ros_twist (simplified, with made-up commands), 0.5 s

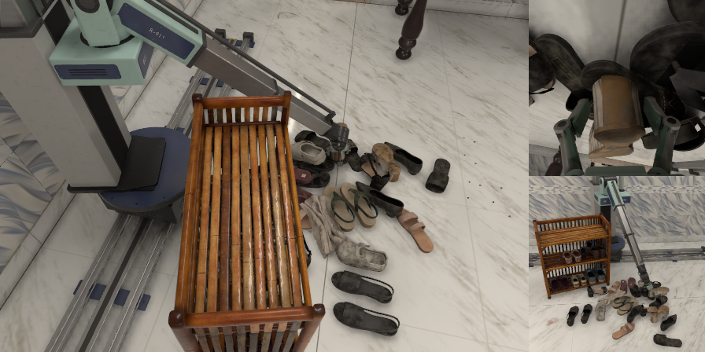R 854 204 67, 15 39 -91, -99 3 -15, 78. Base. Camera 485 -954 1386, 0 61 -79, 100 -1 0

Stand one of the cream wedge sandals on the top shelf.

twist: {linear: {x: 0.001, y: 0.000, z: 0.000}, angular: {x: 0.00, y: 0.00, z: 0.02}}
gripper: {position: 0.053}
cmd_vel: {linear: {x: 0.000, y: 0.000}, angular: {z: 0.000}}
